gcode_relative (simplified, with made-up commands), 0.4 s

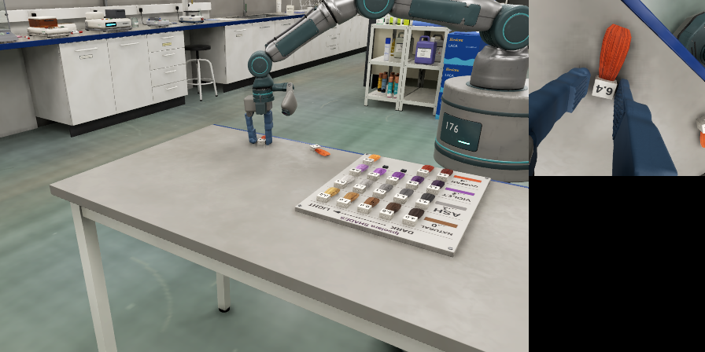R 664 -328 13, -7 5 -100, -77 63 8, 35. Base. Camera 1277 928 478, -40 -83 -39, -90 43 0

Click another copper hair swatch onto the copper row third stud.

G91 G1 X-0.1 Y-0.1 Z-0.8 A0.0 B0.0 C0.0 S0.0
